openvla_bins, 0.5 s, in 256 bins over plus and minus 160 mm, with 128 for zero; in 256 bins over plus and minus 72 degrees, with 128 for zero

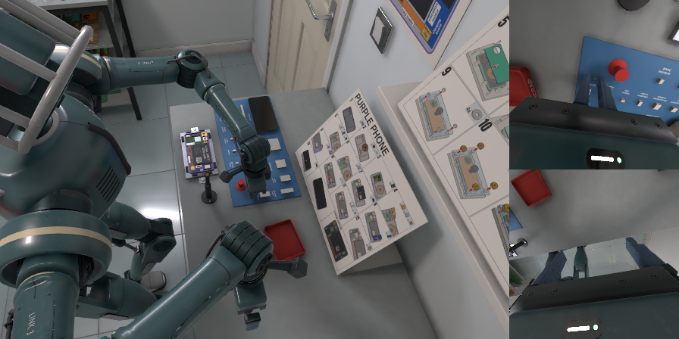R -19 230 719, -4 57 82, 22 81 -55, 110. L -6 66 1144, -4 56 83, -21 -81 54, 15. Base. Camera 1004, 4 -57 -82

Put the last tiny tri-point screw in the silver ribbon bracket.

128 128 128 128 128 128 255 127 132 134 128 128 128 35 128 128 128
